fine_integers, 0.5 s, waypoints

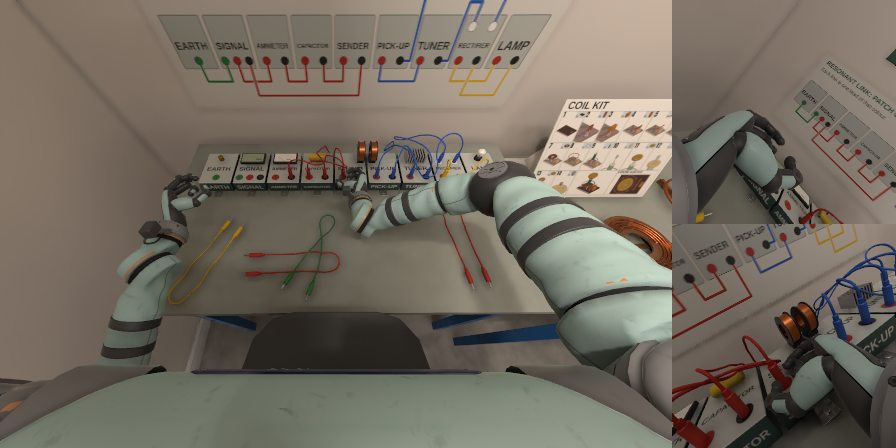R 591 -20 49, 68 68 -28, 71 -70 0, 12, tips 15 22 91, 14 57 92, 5 37 64. L 434 292 199, 76 -65 0, -65 -76 0, 11, tips 15 -23 90, 14 -57 91, 5 -37 62. Base. Head 0 55. Camera 105 2 577, 50 0 -87, 0 -100 0
59079,-1968,4915,-20249,-8498,-15279,1222,1508,2200,9054,1423,5693,9160,491,3672,6370,43382,29211,19916,18102,-6714,18148,1140,1456,-2276,9013,1429,-5684,9117,536,-3668,6225,0,0,0,6,9616

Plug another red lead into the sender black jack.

50545,-5876,13725,-20219,-8489,-15287,1169,1459,2245,9052,1423,5654,9146,533,3683,6281,43371,29147,19930,18105,-6717,18147,1152,1448,-2286,9012,1376,-5740,9095,536,-3676,6159,16,19,0,1,9595
